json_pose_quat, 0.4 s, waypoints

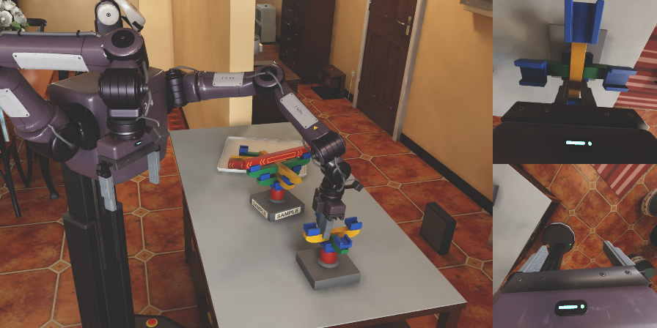R 410 -307 496, 0 1 -100, 0 -100 -1, 110. L 609 238 153, -4 -5 -100, 75 -66 1, 21. Base. Camera 1013 -879 977, -46 76 -46, 85 53 2
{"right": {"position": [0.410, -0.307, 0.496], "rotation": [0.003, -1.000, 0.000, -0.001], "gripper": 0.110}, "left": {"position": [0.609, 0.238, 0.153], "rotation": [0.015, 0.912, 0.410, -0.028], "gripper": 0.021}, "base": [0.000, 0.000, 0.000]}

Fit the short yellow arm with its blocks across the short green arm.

{"right": {"position": [0.409, -0.307, 0.496], "rotation": [0.004, -1.000, 0.000, -0.001]}, "left": {"position": [0.608, 0.238, 0.144], "rotation": [0.015, 0.911, 0.411, -0.027], "gripper": 0.000}}
